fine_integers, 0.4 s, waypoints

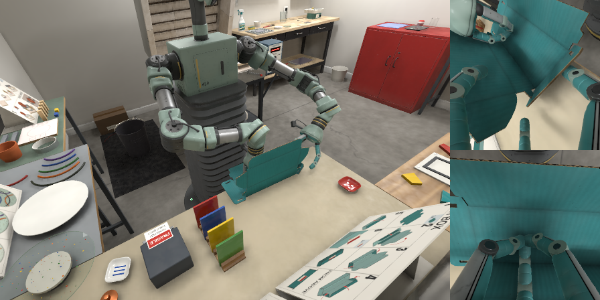R 482 -33 876, 1 0 -100, 50 86 1, 0, tips 0 -6 145, 5 2 145, -5 2 145. L 520 157 930, 12 -74 -66, -84 28 -47, 119, tips 0 67 147, 59 -34 147, -58 -34 147. Base. Camera 987 -421 1549, -69 35 -63, 50 86 -7
48239,-3318,87560,8188,30210,73,0,0,-631,14451,520,192,14478,-453,230,14487,52047,15731,93005,13341,-22620,11015,11931,0,6727,14687,5913,-3388,14658,-5821,-3427,14709,0,0,0

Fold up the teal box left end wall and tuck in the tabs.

47847,-3512,86039,8181,30311,-55,3728,0,1806,12804,-2650,-1536,11725,2749,-1581,11632,43957,15020,91050,13122,-23323,11462,11971,0,6747,14677,5844,-3420,14692,-5858,-3437,14702,2,-9,1
